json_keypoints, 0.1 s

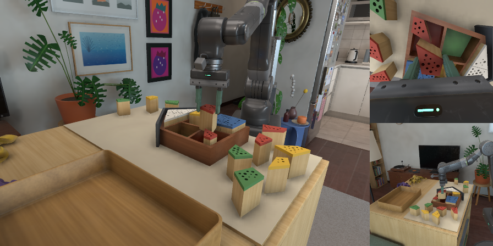R 559 -111 151, 0 0 -100, 3 -100 0, 49. Base. Camera 1226 74 354, -87 -34 -35, -37 93 2
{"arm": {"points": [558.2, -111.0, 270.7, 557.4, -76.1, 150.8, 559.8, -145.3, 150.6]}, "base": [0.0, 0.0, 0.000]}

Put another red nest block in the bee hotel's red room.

{"arm": {"points": [559.5, -112.3, 256.9, 558.9, -82.2, 137.0, 561.0, -141.7, 136.8]}, "base": [0.1, 0.0, 0.000]}
